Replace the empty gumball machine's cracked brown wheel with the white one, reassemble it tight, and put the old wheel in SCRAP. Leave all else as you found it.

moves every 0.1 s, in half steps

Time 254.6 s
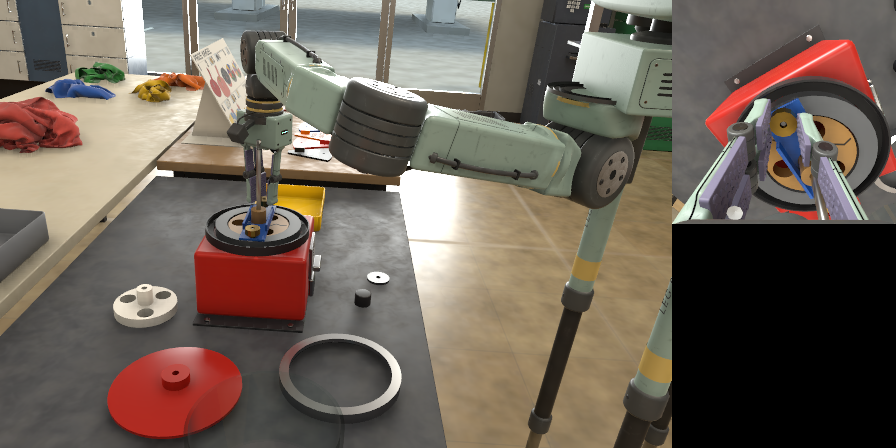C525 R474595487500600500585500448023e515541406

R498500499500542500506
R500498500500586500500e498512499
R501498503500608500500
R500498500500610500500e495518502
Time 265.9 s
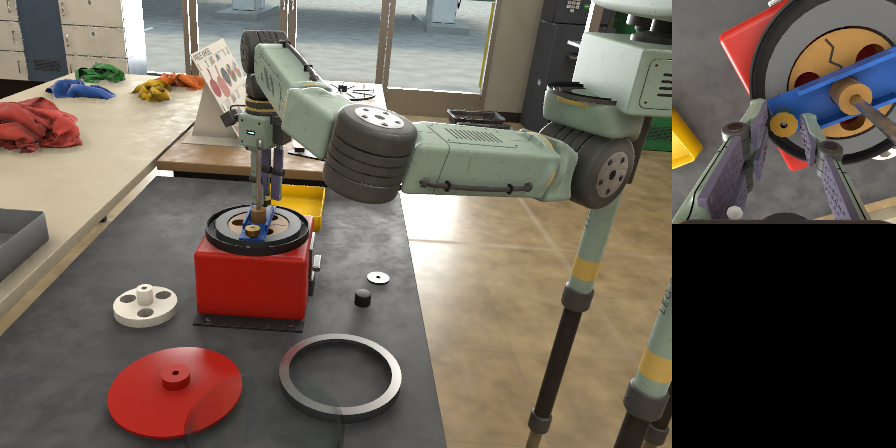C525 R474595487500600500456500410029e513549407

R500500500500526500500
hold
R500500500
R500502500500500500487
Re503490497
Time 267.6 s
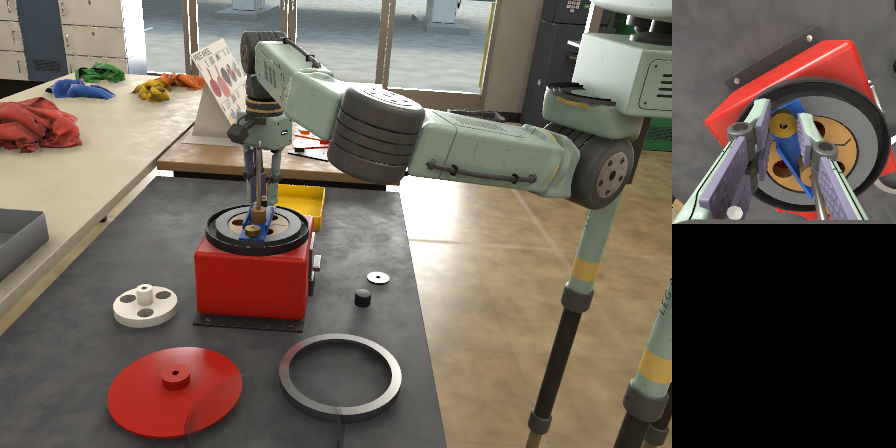C525 R474595487500600500585500448023e514543406

R500496500500586500500
R500498500500608500500e495518502
R500500500500614500500e496520500
R498500499499612502500
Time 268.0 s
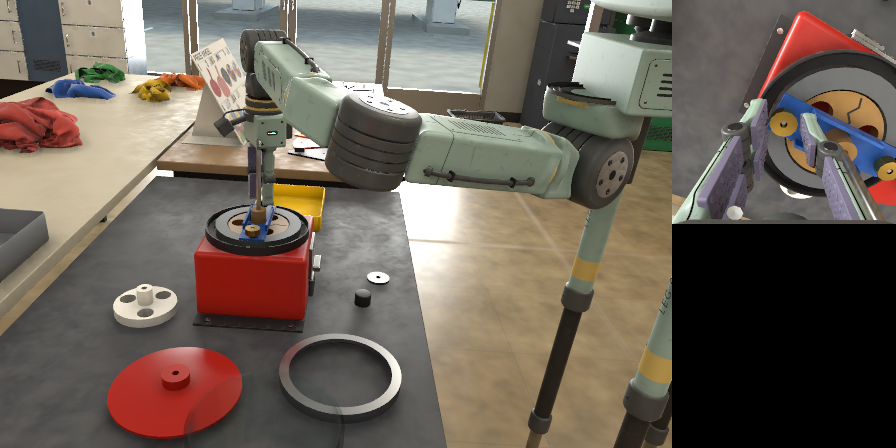C525 R474594486500600500533500405029e514545406

R500502500500614500500e497512501
R499502502500614500500
R500502500500604500487
R500502500500564500500e497510501
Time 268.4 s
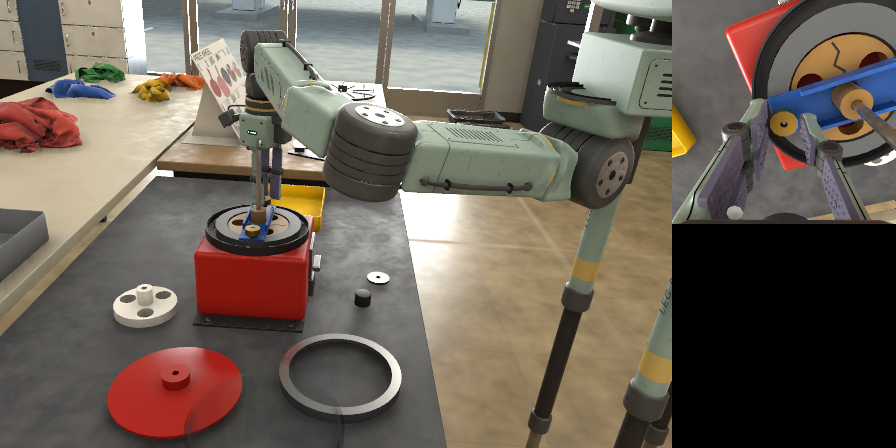C525 R474595487500600500456500410028e513549407

R500502500500518500500
R500500500500460500500
R500500500500414500500e502488501
R500500500500392500500
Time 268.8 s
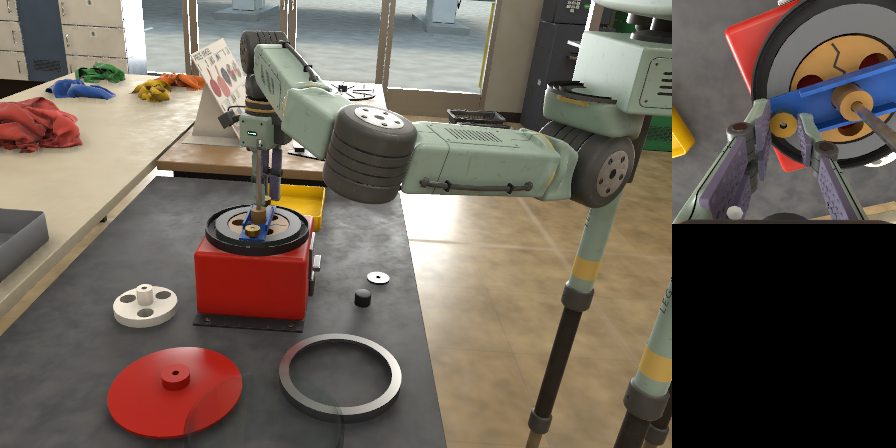C525 R474595486500600500464500407023e513548406

R500500500500388500490e505478498
R500500500500388500500
R500500500500388500500
R500500500500388500500e504480500
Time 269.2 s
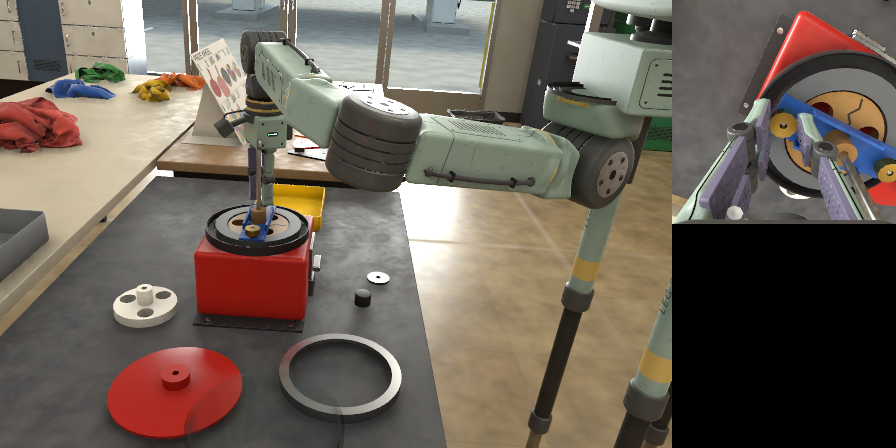C525 R474595486500600500551500414023e514545406

R500500500500396500500
R500500500500432500500
R500500500500482500510
R500498500500540500506
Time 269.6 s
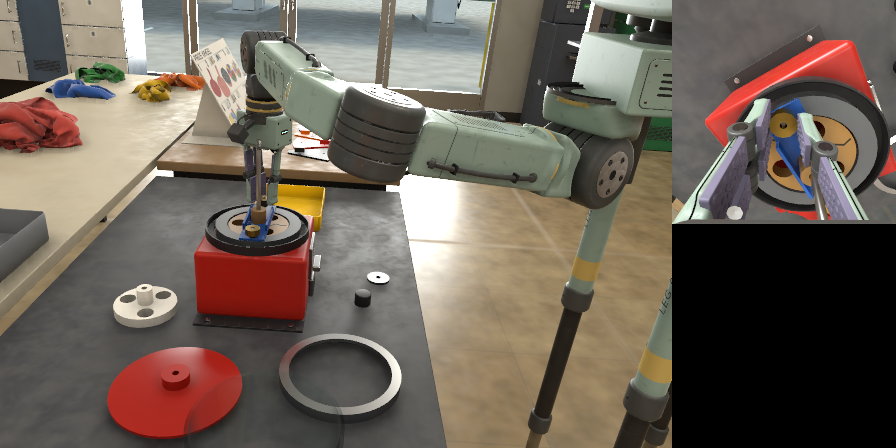C525 R474595486500600500585500447023e514543406

R500498500500586500500e497510501
R499500502500608500500
R499498502499614502500e498512499
R500500500500612500500
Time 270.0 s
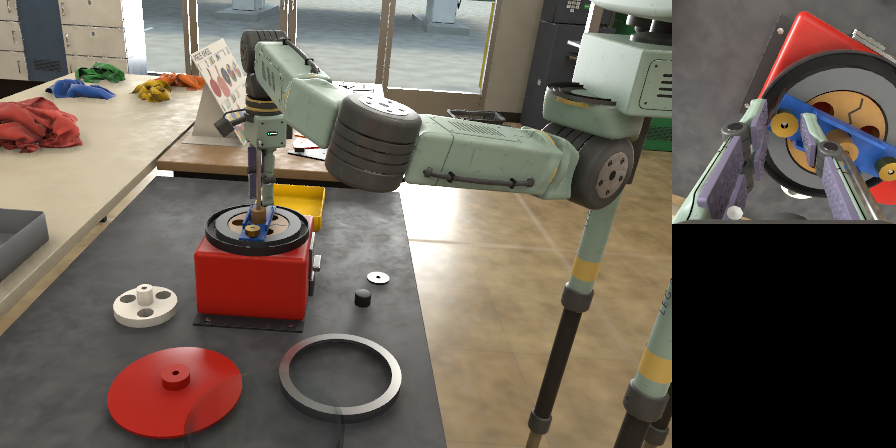C525 R474595487500600500532500405029e514546406

R501500498500612500500e498512499
R498502499500612500500
R498500499499604502487
R500502500500564500500e497510503
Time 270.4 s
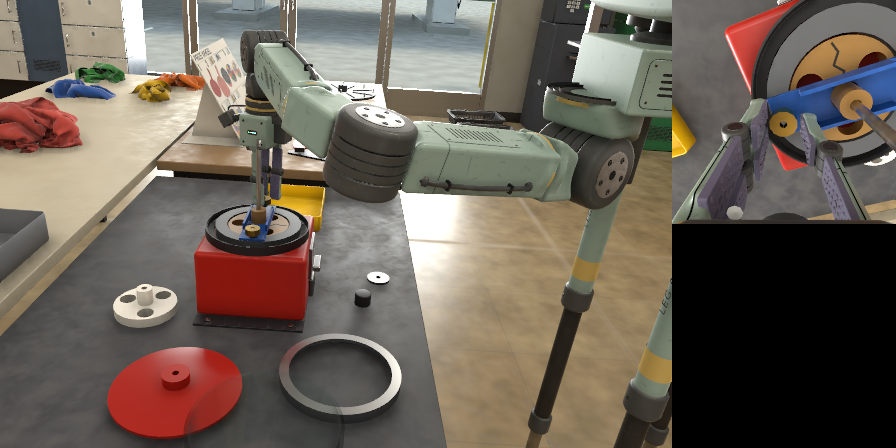C525 R474595486500600500464500407029e513549407

R502502501500518500500
R500500500500460500500
R500500500500414500500e503486499
R500500500500392500500
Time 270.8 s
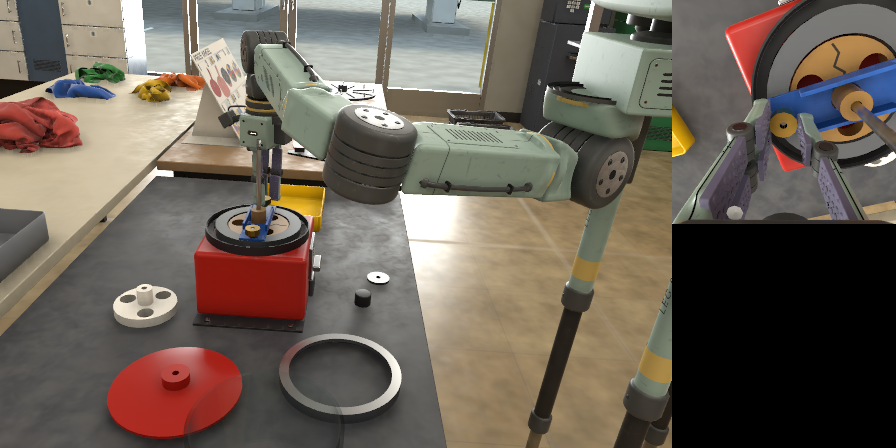C525 R474595486500600500474500403023e513548406

R500500500500388500500e505480498
R500500500500388500490
R500500500500388500500e505480498
R500500500500388500500
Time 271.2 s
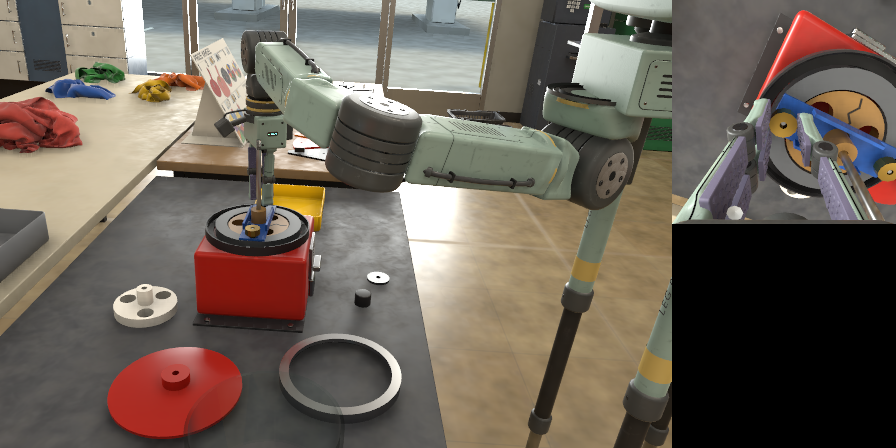C525 R474595486500600500551500414023e514545406

R500500500500394500500
R500500500500432500500e502488501
R500500500500480500510
R500498500500542500506
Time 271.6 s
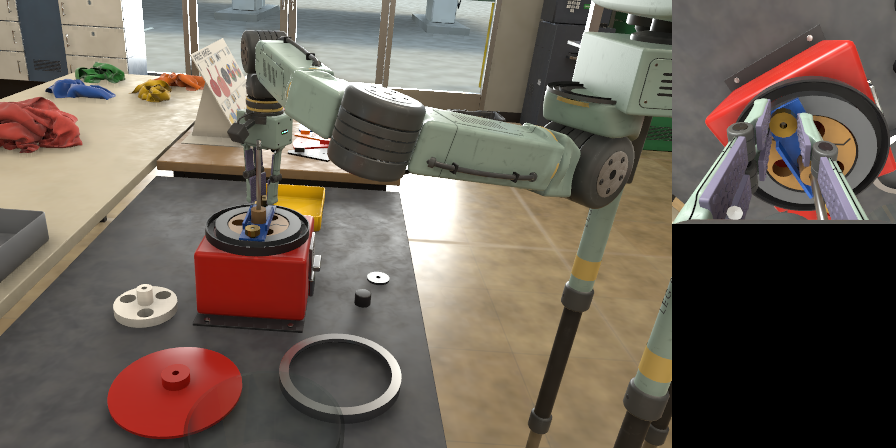C525 R474595486500600500586500448023e514542406

R500498500500586500500e498512499
R499500502500608500500
R499500502500610500500e498514499
R500500500500612500500
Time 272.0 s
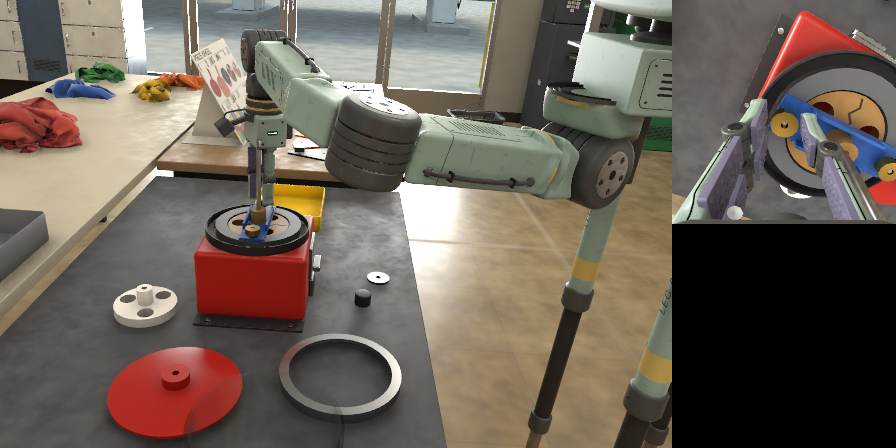C525 R474595487500600500542500409029e514546406

R501500498500614500500e498514499
R500500500500614500500
R500500500500604500487e497512501
R500502500500564500500
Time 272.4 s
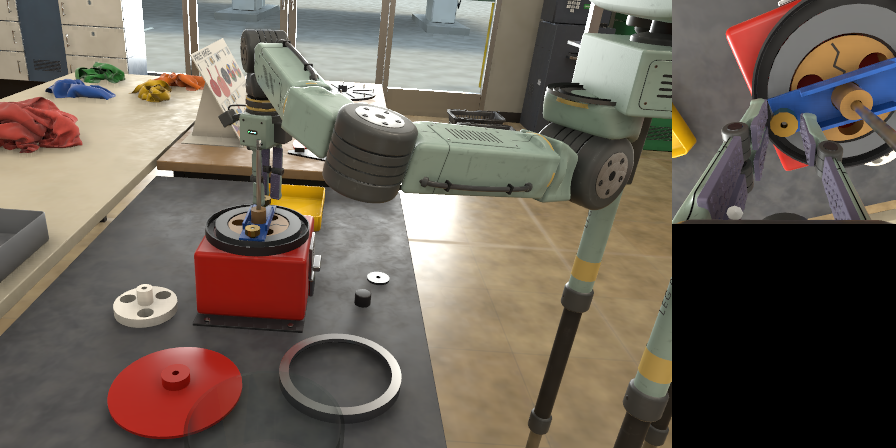C525 R474595487500600500456500410029e513549407

R500502500500518500500
R500500500500458500500
R500500500500414500500e503486499
R500500500500392500500
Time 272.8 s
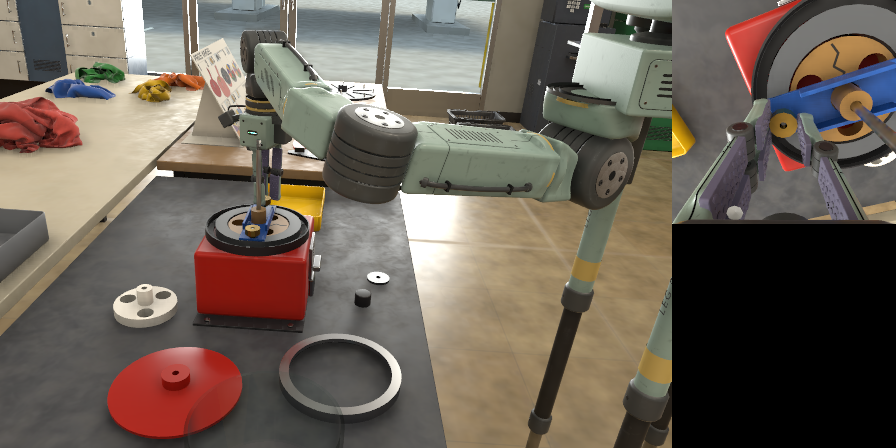C525 R474595486500600500473500404023e513548406

R500500500500386500490e503486499
R500500500500388500500e502486501
R500500500500388500500e504478500
R500500500500388500500
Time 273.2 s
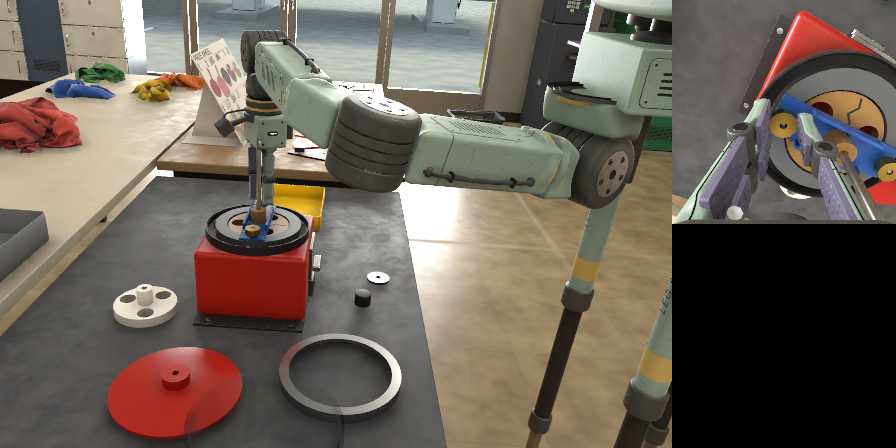C525 R474595486500600500542500409023e514545406

R498500499500394500500
R498500499500432500500e502488501
R498500499500472500500
hold
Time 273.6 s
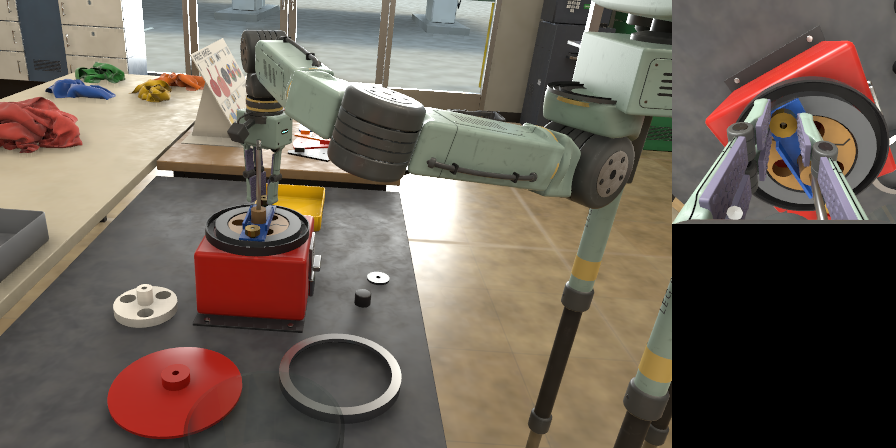C525 R474595487500600500586500449023e514542406

hold
hold
R498500499500510500510
R498500499500546500506
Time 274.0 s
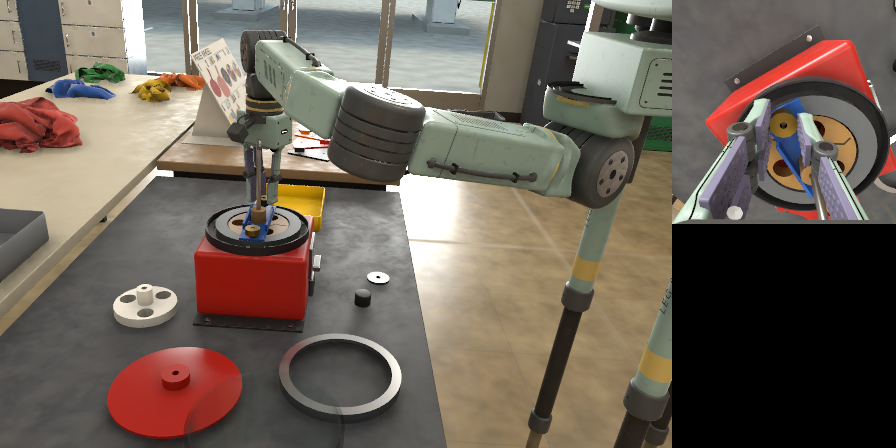C525 R474595487500600500585500447023e514543406

R498500499500586500500e498512499
R500500500500610500500
R500498500499614502500e498514499
R502500501499610502500
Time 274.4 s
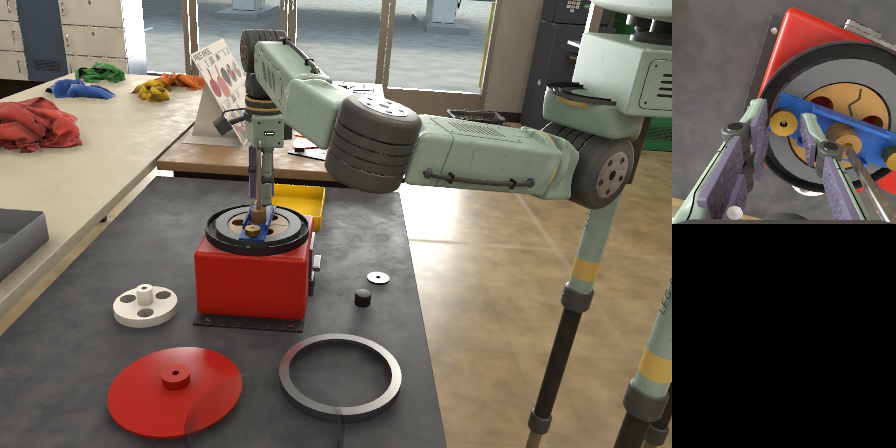C525 R474595486500600500522500402029e514546406

R502502501500610500500e498512499
R499500502500612500500
R498500499500602500487
R500502500500566500500
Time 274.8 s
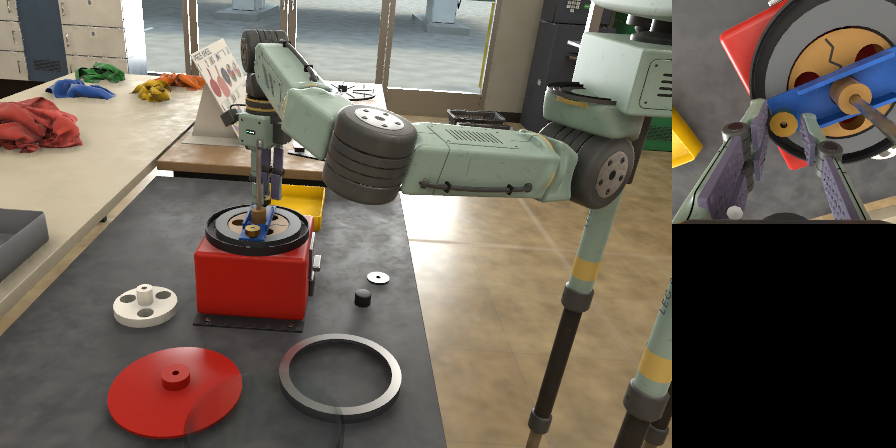C525 R474595486500600500450500413027e513549407

R500502500500518500500
R500500500500460500500e503486499
R500498500500414500500
R500498500500392500500e503486499
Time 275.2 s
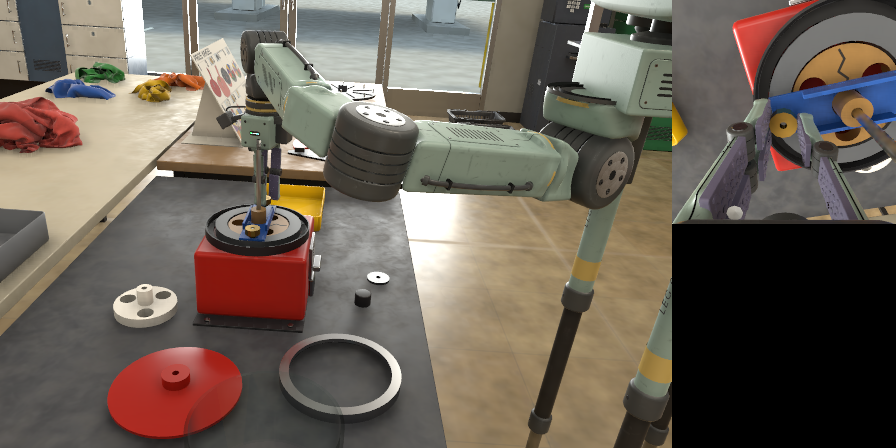C525 R474595486500600500474500404023e513548406

R500500500500388500490e502486501
R500498500500390500500
R500498500500390500500e504480500
R500498500500388500500
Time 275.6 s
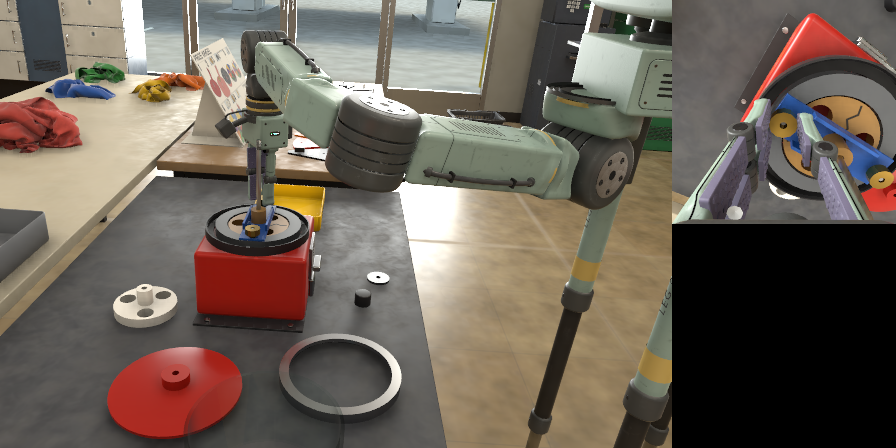C525 R474595486500600500560500420023e514545406

R500500500500394500500e504478501
R500500500500434500500
R500500500500482500510
R500498500500542500506
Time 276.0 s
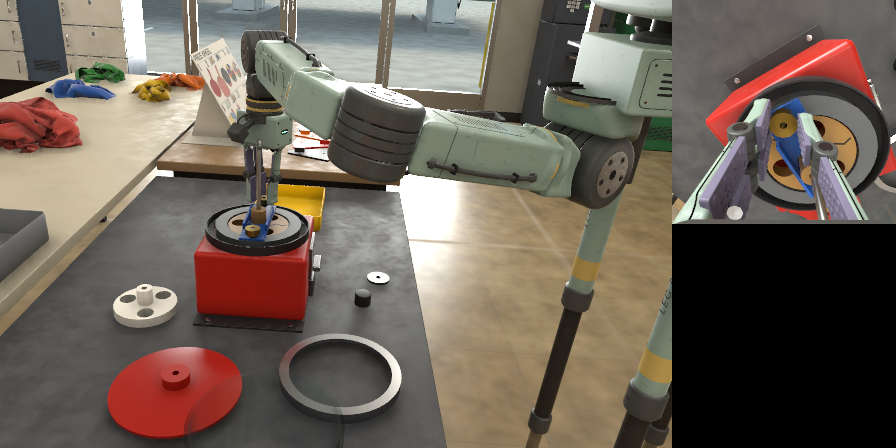C525 R474595486500600500583500445024e514543406

R500498500500586500500e495516502
R500500500500608500500e495518502
R497500501500612500500e497512501
R500502500500612500500
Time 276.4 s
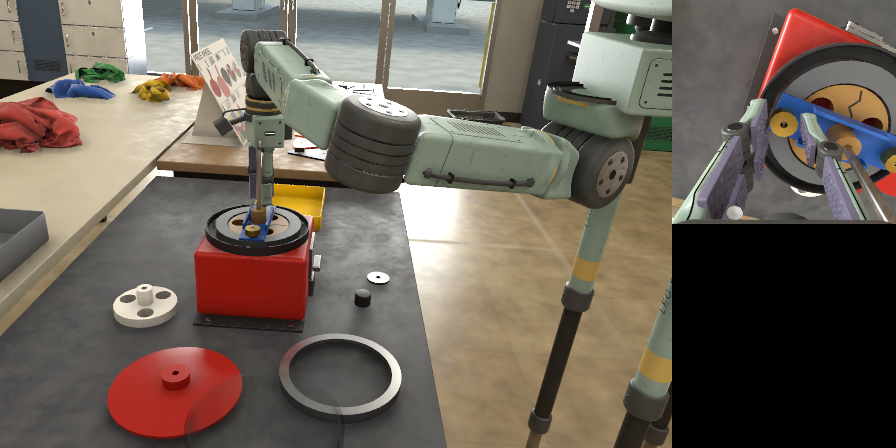C525 R474595487500600500533500406029e514546406

R500500500500614500500e498514499
R500500500500614500500
R500500500500604500487e497512501
R500502500500566500500
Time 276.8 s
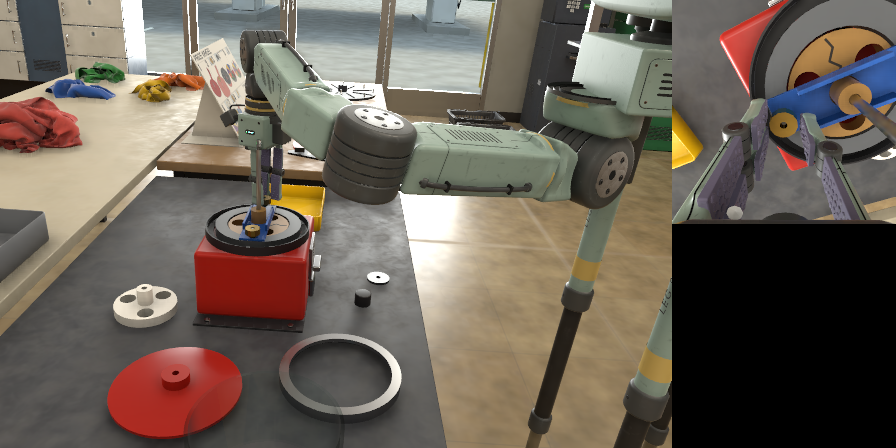C525 R474595487500600500456500410028e513549407

R500500500499518502500
R500500500500458500500
R500500500500414500500e503488499
R500500500500394500500
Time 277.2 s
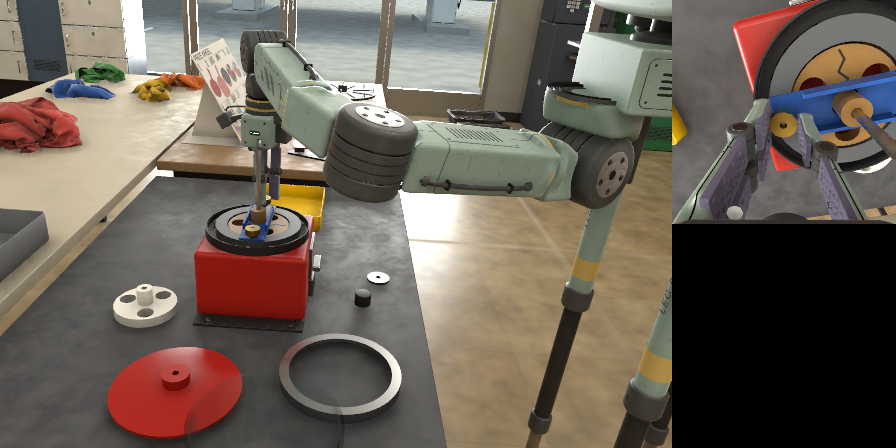C525 R474595486500600500474500403023e513549406

R500500500500390500490e502484501
R500500500500388500500
R500500500500386500500e504478500
R500500500500386500500
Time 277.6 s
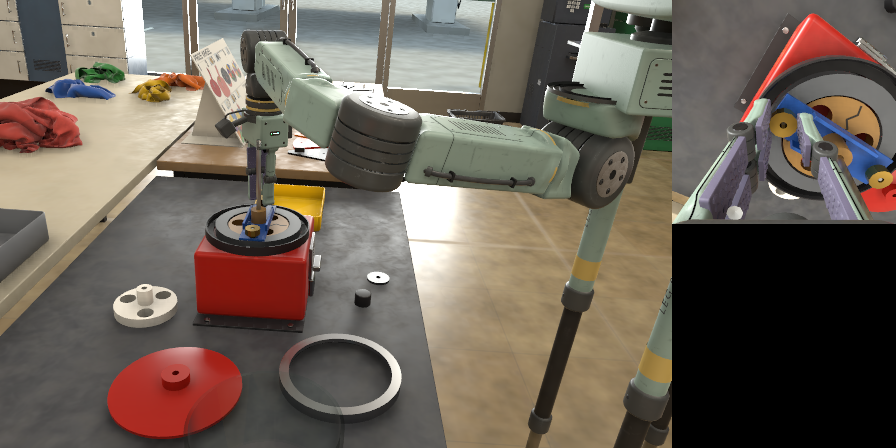C525 R474595486500600500560500420023e514545406

R500500500500396500500e504480500
R500500500500436500500
R500500500500482500510
R500500500500540500506
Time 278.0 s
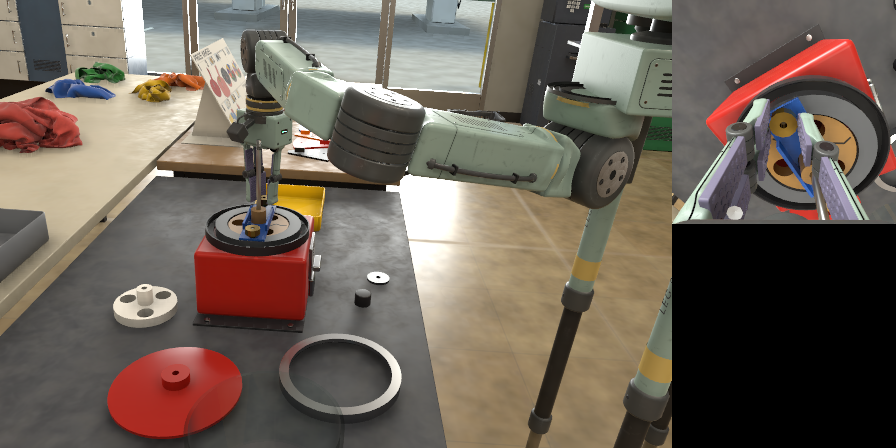C525 R474595486500600500583500444027e514543406

R499500502500586500500e498512499
R499500502500608500500
R500498500500612500500e498514499
R500500500500612500500
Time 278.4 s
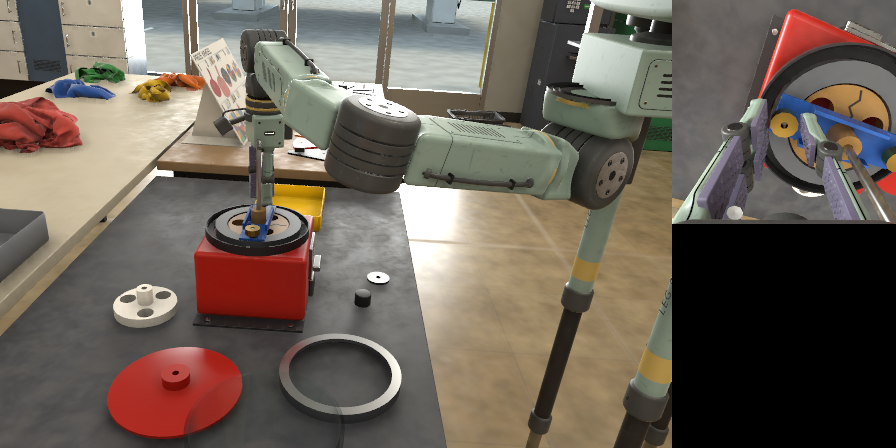C525 R474595487500600500523500403029e514546406

R500500500500610500500e498512499
R500500500500612500500
R501500498499606502487
R500502500500568500500e497510501
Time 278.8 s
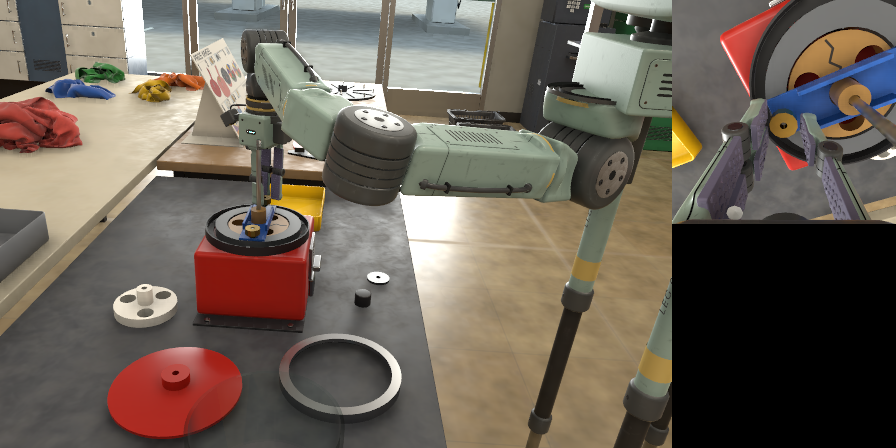C525 R474595486500600500456500410029e513550407

R500500500500520500500
R500500500500458500500
R500500500500414500500e503490499
R499500502500392500500
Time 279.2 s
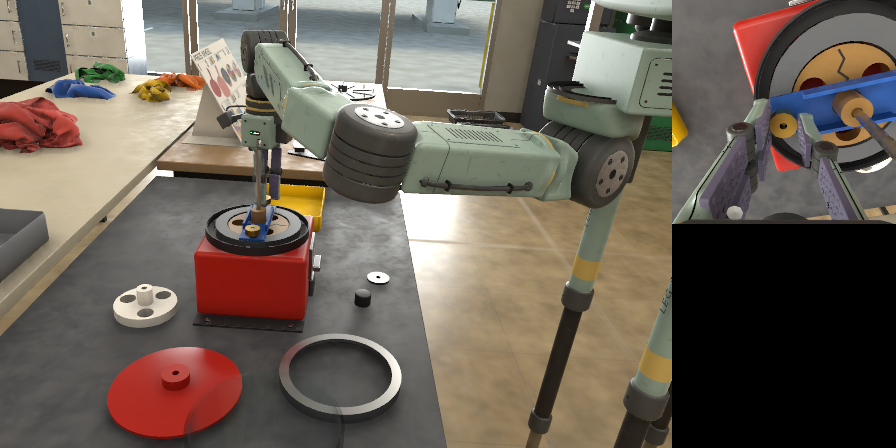C525 R474595487500600500473500404023e513549406

R500500500500388500490e505478498
R500500500500388500500
R500500500500386500500
R500500500500388500500e505482498
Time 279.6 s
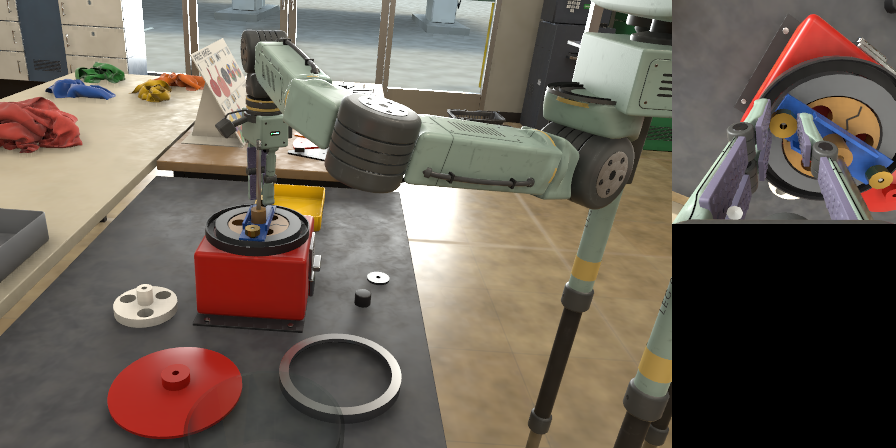C525 R474595487500600500560500420023e514546406

R500498500500396500500
R498496499500434500500
R500494500500474500500
hold
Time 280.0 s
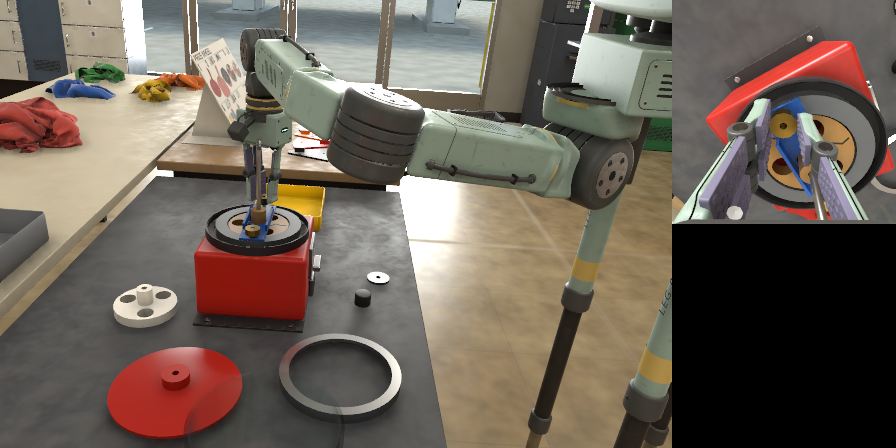C525 R474594487500600500586500449023e514543406

hold
hold
R500484500
R499470502
R502466505
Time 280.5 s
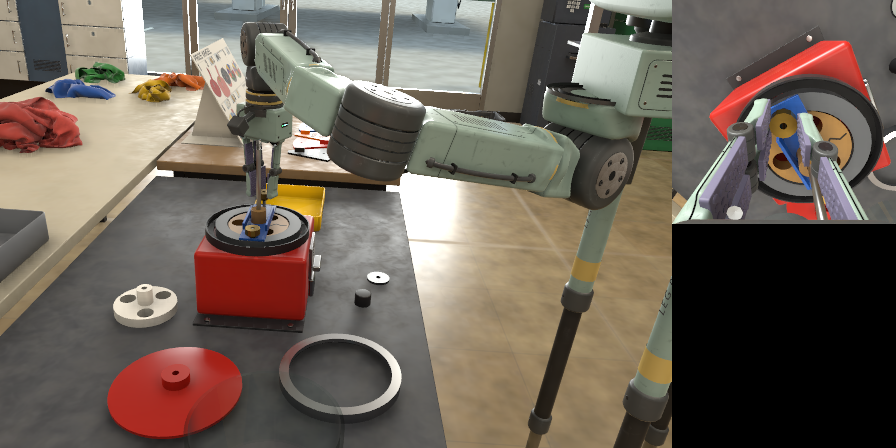C525 R474592487500600500586500449023e514542407

R506476513e501480509
R515496527500502500500
R523518545500504500500
R533540564500512500500
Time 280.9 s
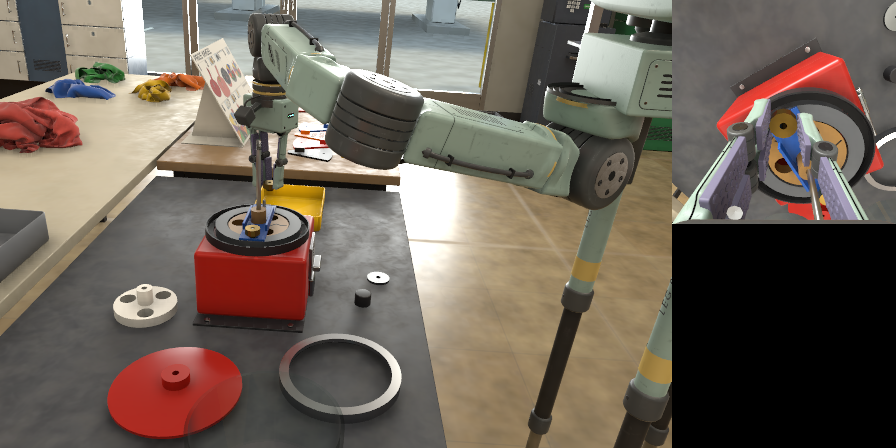C525 R477590492500600500585500448023e513540410

R540554575500518500500e476522546
R543566583500522500500e475524555
R543574579502522501500
R538584568502522501500
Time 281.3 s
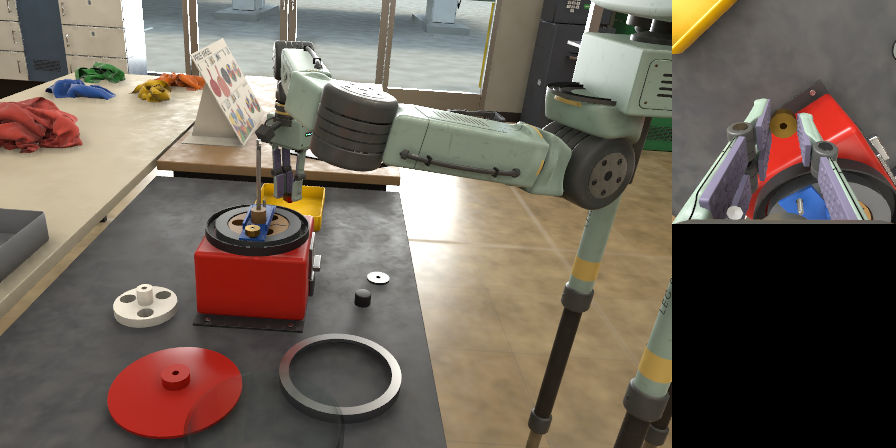C525 R485603508500600499577500436023e508546421

R530592556502522501500e482548540
R520592538500518500500e488542532
R513588522500514500500e492544521
R506572511e496536511
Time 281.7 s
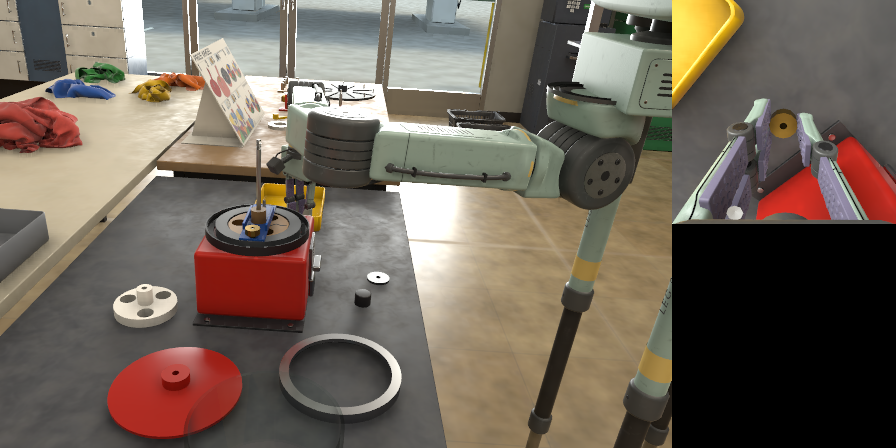C525 R490622517500600499568500426023e505555428

R502552505
R500536500
R500528500
R500520500
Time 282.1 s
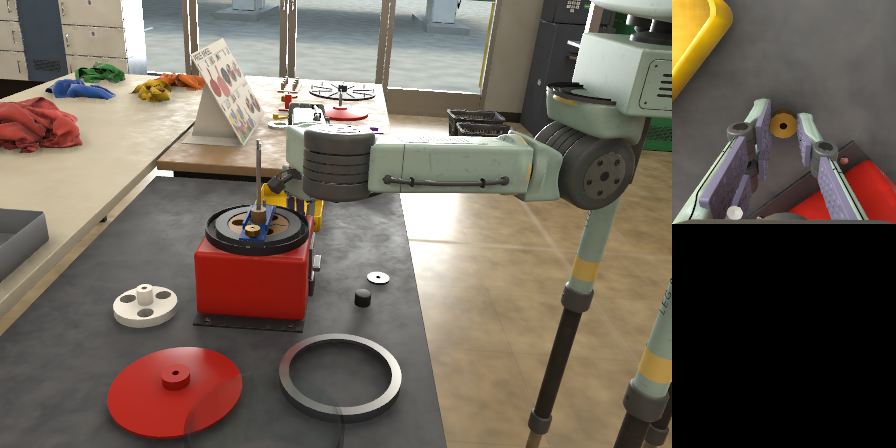C525 R490631518500600500567500426023e505560429

R500512500
R501506498
hold
hold
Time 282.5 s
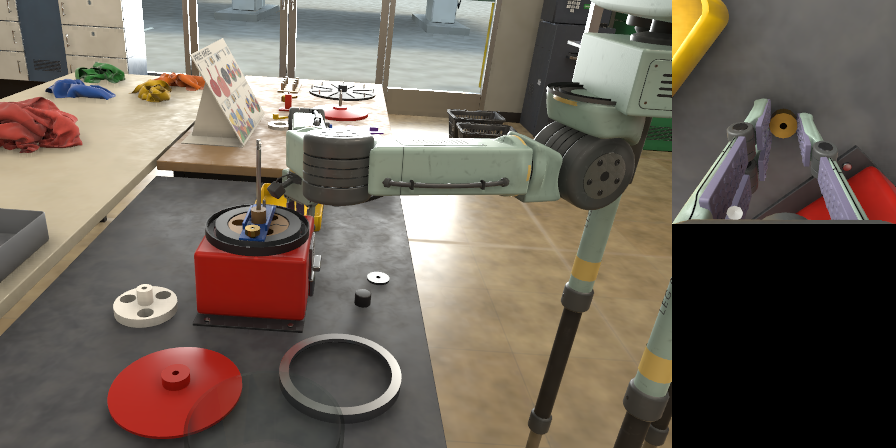C525 R490632518499600500567500426023e505561429

R500500500500500500517
R500498500
hold
R500496500
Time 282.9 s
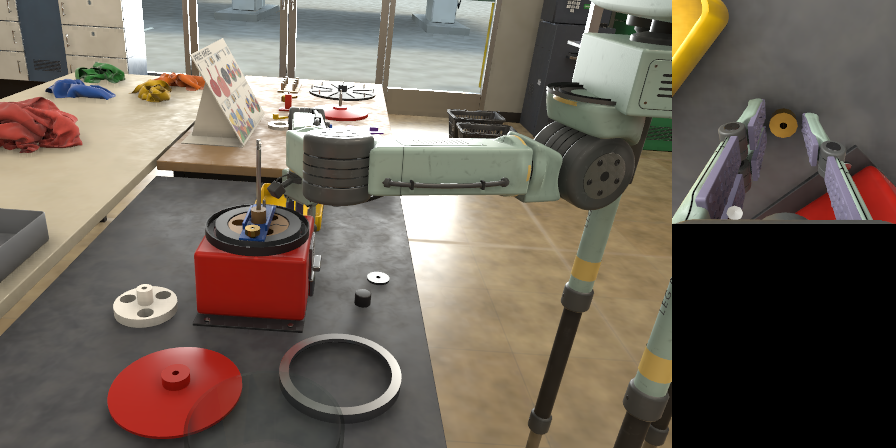C525 R490632518499600500567500426032e505561429

R500484500
R500466500500500500493
R501438492500498500500e503462493
R503414482500496500500
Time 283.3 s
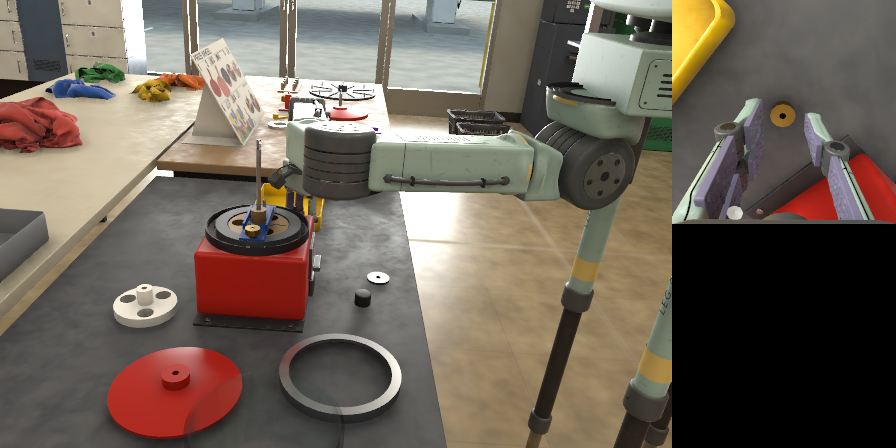C525 R491627517500600500567500426037e505557428

R506398464501486498500
R510392446501478498500e520444448
R513392432500468500500e528438440
R516396425498462499500e533440436
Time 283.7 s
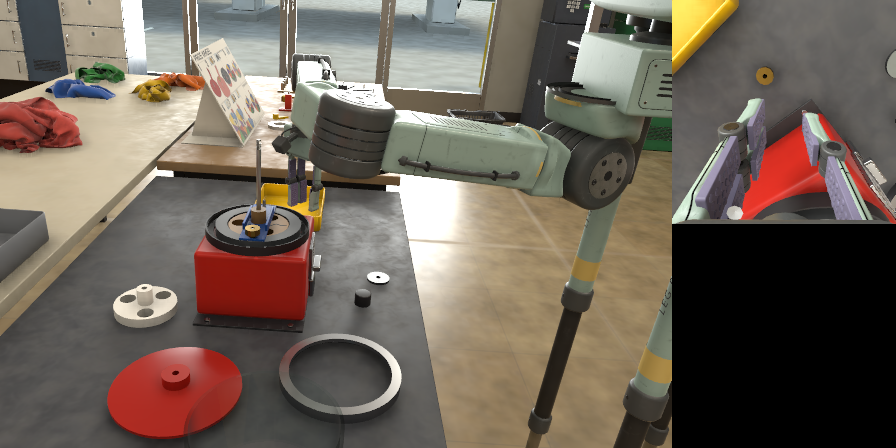C525 R492603507499600501577501437033e509545418

R518408415499458497500e541450426
R518418404499458497500e549456416
R521440396498458499500e556472410
R520460392500460500500e565478409
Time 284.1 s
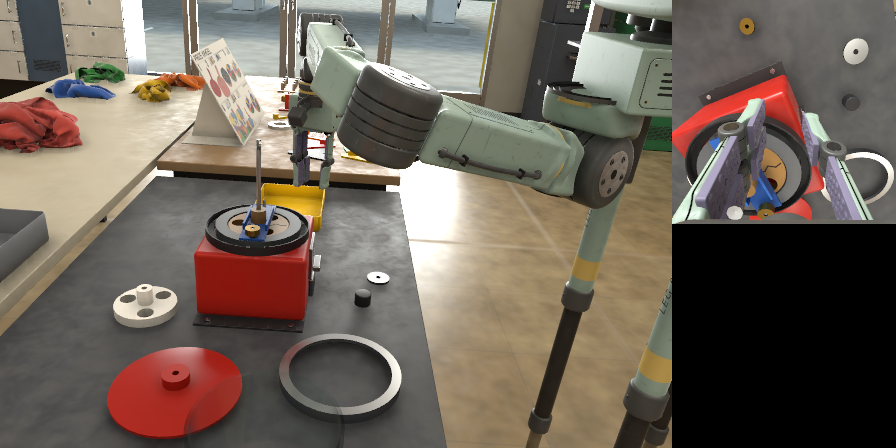C525 R496587491499600500591501459033e519536401

R512480391501462498500
R499494397499464497500
R474502411499466497500
R450502429498472499500e529502468
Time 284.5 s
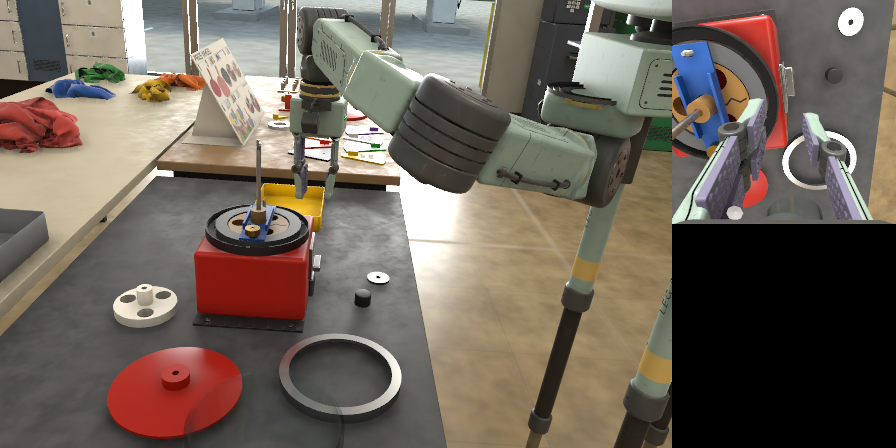C525 R496584467500600501599501487033e531537385

R421502444498472499500e510498491
R405506457498476499500e490502509
R407516468500482500500e481508516
R427526478499490502500
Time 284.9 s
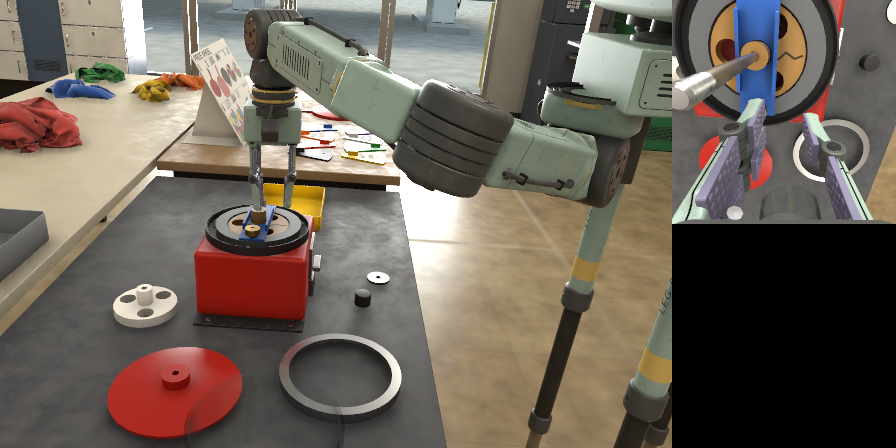C525 R478585457501600500600499504033e531537385

R456532487499496502500
R479532494
R492522499
R497508501
